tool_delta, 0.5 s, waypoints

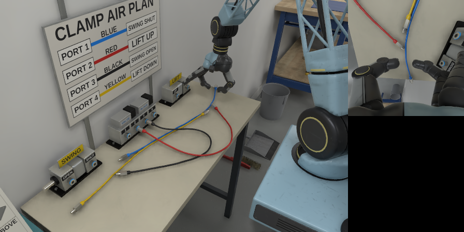R 174 648 1101, -7 100 -1, -89 -6 45, 30, tips 0 -28 158, 30 124 157, 0 25 160, -30 125 157. Camera 726, 0 58 81, 100 0 0

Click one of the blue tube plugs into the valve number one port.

R483497520505494524501t500500500i500499501m500500500r500499501
